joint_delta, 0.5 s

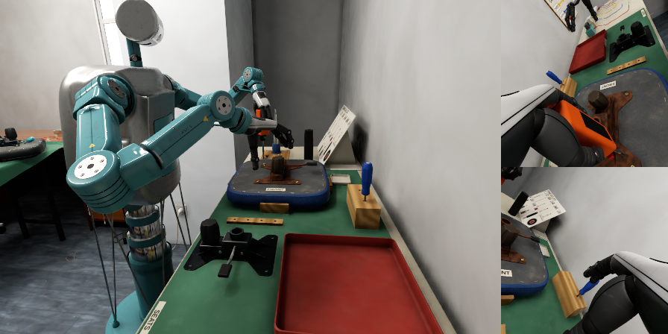R joints 38 58 -22 126 62 -59 13, 498 -218 267, 28 19 -94, 77 53 34, 96, tips 15 -12 123, 23 106 124, 6 106 125. L joints 53 46 -21 109 83 -95 -20, 469 243 267, -2 2 -100, -47 88 2, 36, tips 15 -22 124, 22 -73 126, 4 -74 125. Torso joints 298. Base. Camera 481 -987 492, -5 95 -32, 100 4 -5

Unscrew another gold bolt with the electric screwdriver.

R499500500500500501500500t500500500i499500500 L555372389546433497595485t505470490i499523493m500508497 B500500500
